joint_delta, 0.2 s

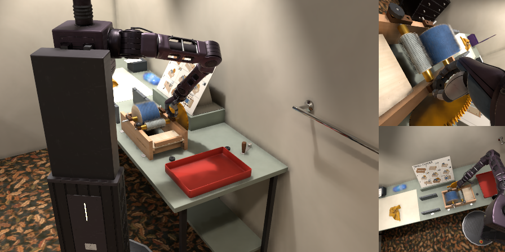R joints 69 68 -121 101 44 -6 9, 404 -267 135, 14 -10 -99, 57 82 0, 21, tips 12 21 105, 20 54 105, 5 55 105, -9 36 47, -18 35 43. Torso joints 865. Base. Camera -1276 -477 963, 88 7 -47, 8 -100 1

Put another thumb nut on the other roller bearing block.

R500500500500500500500485t500508498i499496498m500496498r500499500l500500500 B500500500
